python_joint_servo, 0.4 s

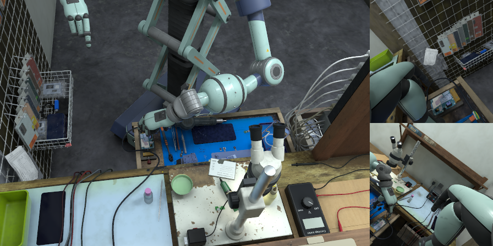R joints 88 43 -79 116 72 -47 25, 524 -10 374, 17 25 -95, 54 79 31, 40, tips 15 9 124, 15 85 125, 6 43 74, -10 40 66. L joints 18 41 -21 102 64 -66 -21, 512 233 91, -4 -11 -99, -71 70 -5, 49, tips 15 -4 122, 15 -92 124, 6 -44 74, -10 -40 66. Torso joints 392. Camera 1011 662 1103, -48 -29 -83, -59 80 6
right.servo_j([1.537, 0.743, -1.380, 2.030, 1.259, -0.828, 0.430])
right.gripper.move(0.040)
right.move_thumb(0.015, 0.009, 0.124)
right.move_index(0.015, 0.085, 0.125)
right.move_middle(0.006, 0.043, 0.074)
right.move_ring(-0.010, 0.040, 0.066)
left.servo_j([0.309, 0.714, -0.363, 1.779, 1.122, -1.152, -0.365])
left.gripper.move(0.049)
left.move_thumb(0.015, -0.004, 0.122)
left.move_index(0.015, -0.092, 0.124)
left.move_middle(0.006, -0.044, 0.074)
left.move_ring(-0.010, -0.040, 0.066)
torso.move(0.392)

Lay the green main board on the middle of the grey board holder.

right.servo_j([1.537, 0.742, -1.380, 2.027, 1.261, -0.828, 0.427])
right.gripper.move(0.057)
right.move_thumb(0.015, -0.003, 0.124)
right.move_index(0.015, 0.096, 0.125)
left.servo_j([-0.018, 0.850, -0.128, 2.176, 0.883, -1.033, -0.094])
left.gripper.move(0.064)
left.move_thumb(0.015, 0.007, 0.124)
left.move_index(0.015, -0.101, 0.125)
